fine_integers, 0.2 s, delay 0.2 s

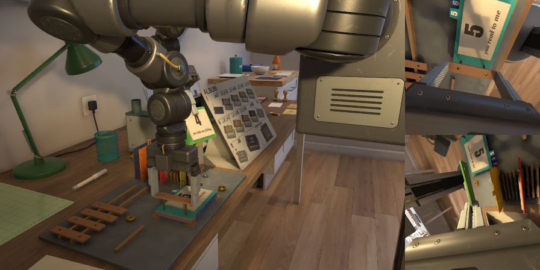R 478 -58 222, -51 12 -85, 86 -3 -52, 5. L 409 148 73, 0 0 -100, -100 -6 0, 99. Base. Camera 9 701 422, 48 -83 -29, -87 -49 -2
47804,-5808,22175,-19306,-18210,4180,478,40889,14751,7251,-22881,21522,0,9873,0,0,0

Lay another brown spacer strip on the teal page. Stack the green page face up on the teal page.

47802,-5806,22186,-19301,-18210,4177,0,40846,14785,6217,-22897,21513,-39,8800,4,0,-1
